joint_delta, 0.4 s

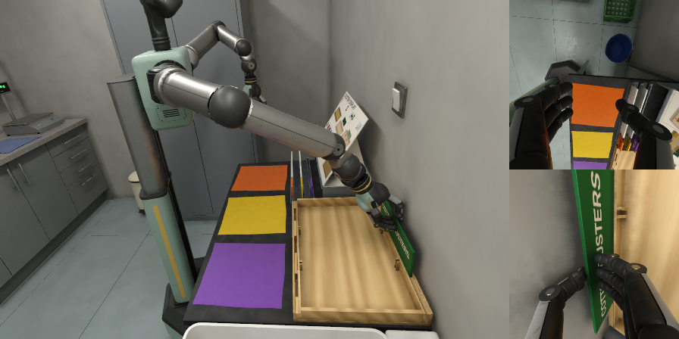R joints 86 64 -119 73 -25 -10 -64, 671 -583 120, 58 -17 -80, -77 21 -60, 7, tips 0 -15 147, 23 9 147, 0 9 146, -23 9 146. L joints 125 49 -123 133 -71 12 -26, 401 233 272, 0 0 -100, 96 -27 0, 65, tips 0 42 145, 23 -40 147, 0 -40 147, -23 -40 147. Torso joints 873. Base. Camera 217 -1206 682, 9 89 -45, 98 -16 -11

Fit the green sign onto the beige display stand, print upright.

R489504499506530486495493t500503500i500499500m500499500r500499500 L500499500499500500500499t500500501i500501500m500501500r500501500 B500500500
